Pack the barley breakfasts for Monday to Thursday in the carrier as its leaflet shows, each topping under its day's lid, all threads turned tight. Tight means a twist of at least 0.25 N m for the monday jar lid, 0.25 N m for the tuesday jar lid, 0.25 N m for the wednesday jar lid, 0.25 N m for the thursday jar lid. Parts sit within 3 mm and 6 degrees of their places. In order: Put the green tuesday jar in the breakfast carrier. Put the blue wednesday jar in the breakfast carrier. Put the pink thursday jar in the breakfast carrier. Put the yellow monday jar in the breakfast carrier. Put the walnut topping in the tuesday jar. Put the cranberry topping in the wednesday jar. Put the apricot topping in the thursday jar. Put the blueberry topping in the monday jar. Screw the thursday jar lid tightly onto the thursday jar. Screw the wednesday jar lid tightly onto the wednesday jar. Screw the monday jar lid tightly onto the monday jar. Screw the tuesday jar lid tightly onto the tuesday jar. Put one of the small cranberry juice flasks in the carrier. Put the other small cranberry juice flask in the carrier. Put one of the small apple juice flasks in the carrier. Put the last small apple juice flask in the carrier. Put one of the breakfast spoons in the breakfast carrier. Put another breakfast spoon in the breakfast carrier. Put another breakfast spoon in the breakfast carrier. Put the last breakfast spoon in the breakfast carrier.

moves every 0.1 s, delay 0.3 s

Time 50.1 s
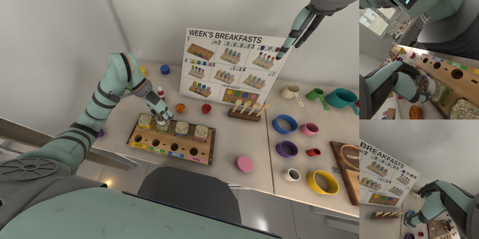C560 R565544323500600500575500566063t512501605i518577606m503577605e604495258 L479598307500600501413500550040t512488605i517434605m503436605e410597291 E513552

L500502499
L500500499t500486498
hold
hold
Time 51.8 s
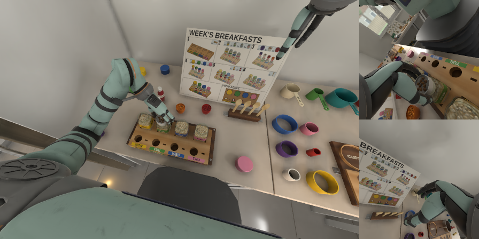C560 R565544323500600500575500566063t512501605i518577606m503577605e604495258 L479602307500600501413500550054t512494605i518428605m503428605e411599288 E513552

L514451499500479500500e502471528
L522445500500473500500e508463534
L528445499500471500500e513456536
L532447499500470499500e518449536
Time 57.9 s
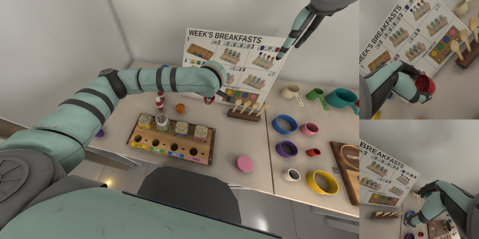C560 R565544323500600500575501566063t512501605i518577606m503577605e603495257 L528597333500600500459500409040t512488605i518435605m503435605e446566318 E513552

L478460477500534499500
L468483469500534499500
L464509466499533500500e465527489
L464527465499533501500e466538484
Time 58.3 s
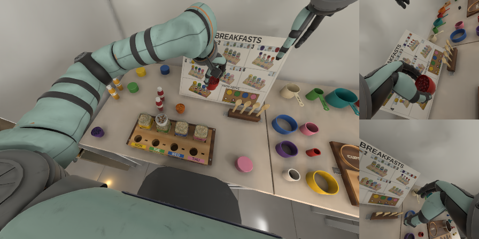C560 R565544323500600500575501566063t512501605i518577606m503577605e603495257 L525574329500600501420500441040t512488605i518435605m503435605e438554320 E513552

L466534466499534501500e468539480
L470533468499531501500
L475529473499526501500
L481523480499520501500
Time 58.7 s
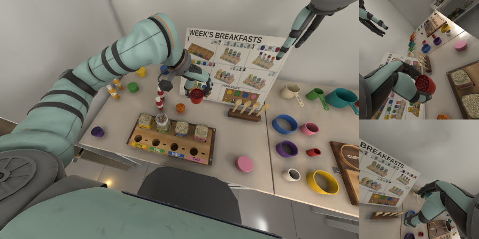C560 R565544323500600500575500566063t512501605i518577606m503577605e604495257 L510579314501600501401501488040t512488605i518435605m503435605e422563315 E513552

L487516486499515501500
L492510491499509501500
L496506495499505500500
L498503497
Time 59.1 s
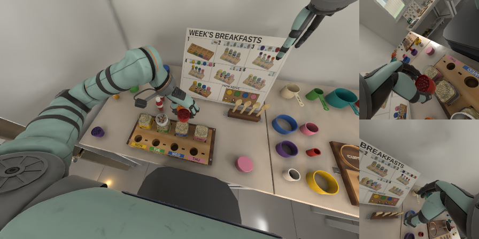C560 R565544323500600500575500566063t512501605i518577606m503577605e604495258 L500591304501600501403501524040t512488605i518435605m503435605e412575307 E513552

L500500498500501501500
hold
hold
hold
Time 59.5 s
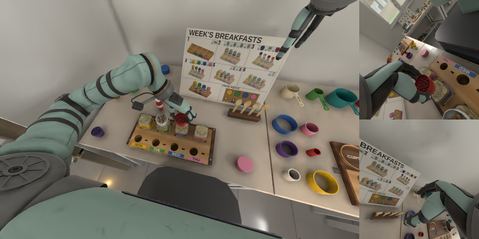C560 R565544323500600500575501566063t512501605i518577606m503577605e604495258 L498594302501600500405501531040t512488605i518435605m503435605e410577305 E513552

hold
hold
L500499499
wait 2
L501502498
L501505498499500501500
L500505498
L500505499
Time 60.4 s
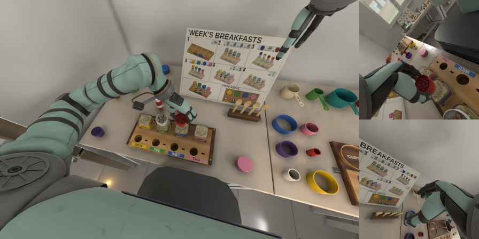C560 R565544323500600500575500566063t512501605i518577606m503577605e604495258 L498594302500600500405500531040t512488605i518435605m503435605e410577305 E513552

L500507499e501510495
L500508499
L500508499
L500507499
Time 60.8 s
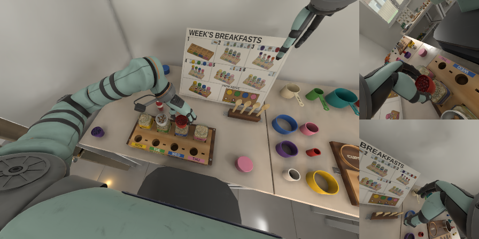C560 R565544323500600500575500566063t512501605i518577606m503577605e604495258 L499597302499600499405499531040t512488605i518435605m503435605e411579305 E513552

L500504499
L500502499
L500501499
hold
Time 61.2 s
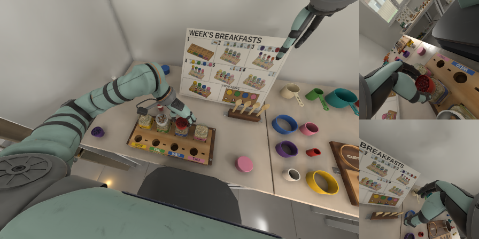C560 R565544323500600500575500566063t512501605i518577606m503577605e604495258 L499601302499600499405499531040t512488605i518435605m503435605e411583303 E513552

hold
Lt501493500i500505500m500502500
Lt500499500i500500501m500501500
Lt500501500i500499500m500499500
Lt500501500i500498500m500498500
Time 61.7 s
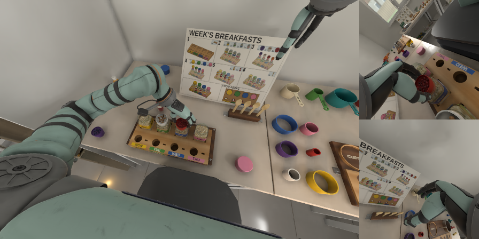C560 R565544323500600500575500566063t512501605i518577606m503577605e604495258 L499602302499600499405499531042t512489605i518434606m503435605e411583302 E513552

Lt500502500m500497500
Lt500502500i500497500m500497500
Lt500505500i500495500m500495500
Lt500503500m500495500
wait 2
L500491499
L500477499500501500500
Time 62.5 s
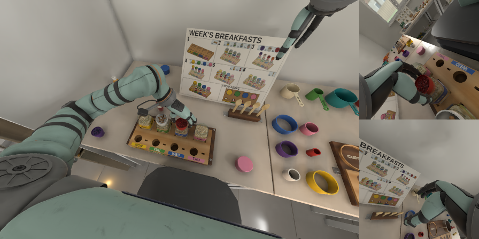C560 R565544323500600500575500566063t512501605i518577606m503577605e604495258 L499602302499600499405499531052t512494605i518429606m503429605e411583302 E513552

L500461499500503500500
L502447499500505500500e508465521
L511450502500506499500
L525466507500507500500
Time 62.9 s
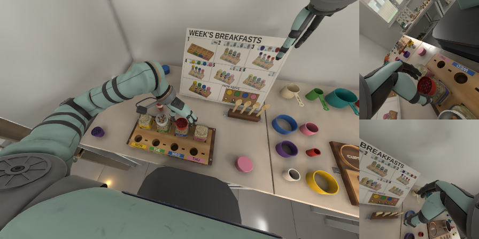C560 R565544323500600500575500566063t512501605i518577606m503577605e604495258 L499598302499600499405499532054t512494605i518428606m503428605e411580304 E513552

L533493511500507500500
L533524513500506499500
L523542520500506499500
L506544530501507499500e512532490
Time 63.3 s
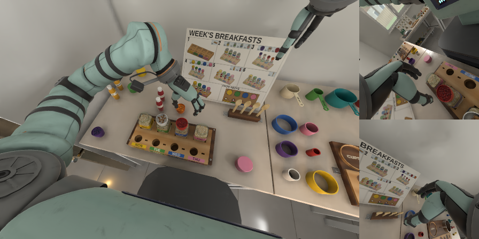C560 R565544323500600500575500566063t512501605i518577606m503577605e604495258 L502580303500600500408500539054t512494605i518428606m503428605e419566314 E513552

L487536537502507499500
L471526541501506499500
L465519539501505500500
L467517533501505500500
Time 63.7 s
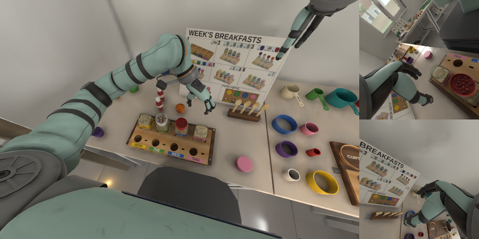C560 R565544323500600500575501566063t512501605i518577606m503577605e603495258 L514591312499600499412500548054t512494605i518428606m503428605e429576313 E513552

L475516523501504500500
L487515512501503501500
L494511505
L498506501
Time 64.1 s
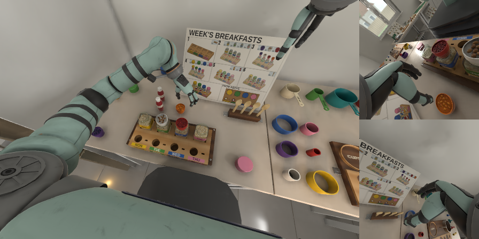C560 R565544323500600500575500566063t512501605i518577606m503577605e604495257 L501603331501600499418501557054t512494605i518428606m503428605e423578310 E513552

L500502499
hold
hold
hold
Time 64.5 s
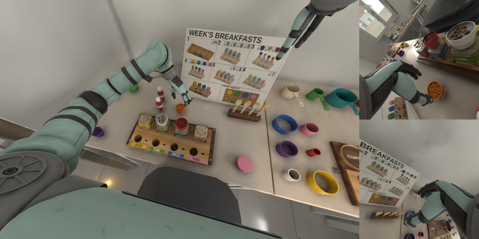C560 R565544323500600500575500566063t512501605i518577606m503577605e603495257 L497608334500600500420500559054t512494605i518428606m503428605e423580309 E513552

L499504499t500502500i500498500m500498501
L499511499
L500516499i500498500m500498500e505513494
L500519499
L499520500
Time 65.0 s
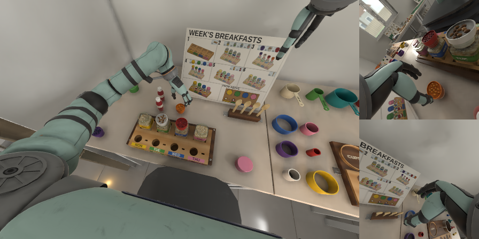C560 R565544323500600500575500566063t512501605i518577606m503577605e603495257 L497610334500600500420500559054t512494605i518427606m503427605e423580309 E513552

L499517499
L500511499
L500506499
L500503499
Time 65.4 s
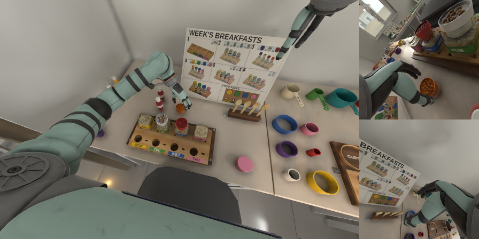C560 R565544323500600500575500566063t512501605i518577606m503577605e603495257 L497618335500600500420500559058t512496605i518426606m503425605e424586306 E513552

hold
hold
hold
Lt500496500i500505500m500506500
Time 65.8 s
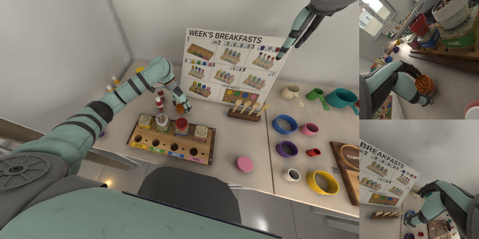C560 R565544323500600500575500566063t512501605i518577606m503577605e604495257 L497623335500600500420500559058t512496605i518426606m503425605e425588305 E513552

Lt500490500i500510500m500511500
Lt500489500i500511500m500512500
Lt500490500i500511500m500512500
Lt501500500i500501500m500499500
Lt501494499i500503499m500499499
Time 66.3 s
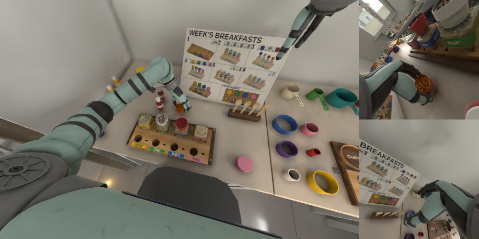C560 R565544323500600500575500566063t512501605i518577606m503577605e604495257 L497623335500600500420500559049t512492605i518430606m503430605e425588305 E513552

Lt501488498i499506499m500501499
Lt501486498i499508499m500504499
L501491497500502500500t501486498i499511498m500506499
L503478495500503500500i500512498m501507499
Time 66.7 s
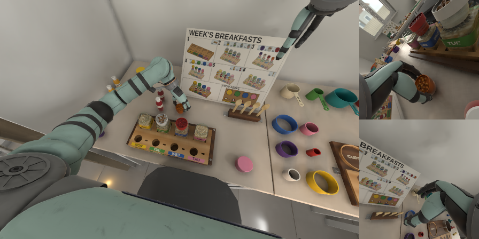C560 R565544323500600500575500566063t512501605i518577606m503577605e603495257 L497623335500600500420500559042t513489605i518434606m503435605e425588305 E513552

L510467487500506500500
L520460476500511499500t500486498m501505499
L526457470500514500500
L529457467500515500500
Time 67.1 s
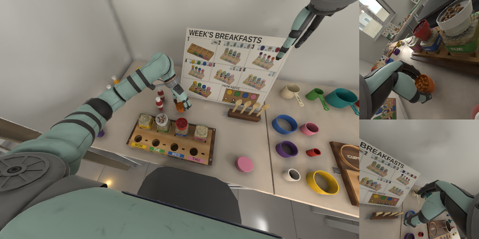C560 R565544323500600500575500566063t512501605i518577606m503577605e604495257 L498616333500600500422500562040t513488605i518435605m503436605e425585306 E513552

L529460463499515500500
L528464458499515500500e530483511
L522475457499514500500e527491506
L513491459499512500500
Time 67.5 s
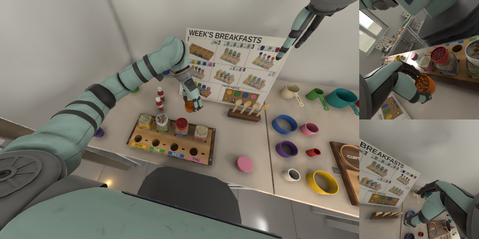C560 R565544323500600500575500566063t512501605i518577606m503577605e603495257 L510599320500600501436499577040t512488605i518435605m504436605e431576313 E513552

L506502466500509499500
L502506476500506499500
L501505486499504500500
L500504493
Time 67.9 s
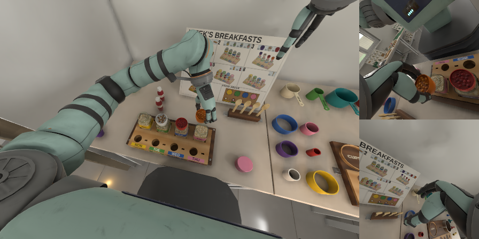C560 R564544323500600500575501566063t512501605i518577606m503577605e603495257 L517591304499600500451499587040t512488605i518435605m504436605e441571316 E513552

L500502497
L500500499500501500500
L499499499
hold
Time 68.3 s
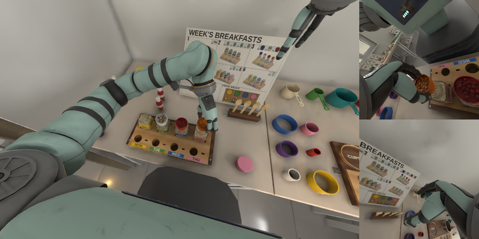C560 R565544323500600500575501566063t512501605i518577606m503577605e603495257 L518594297500600500457500590040t512488605i518435605m504436605e443574315 E513552

hold
L499502499t502486498m500505499
L500505499
L500506499
L499506499
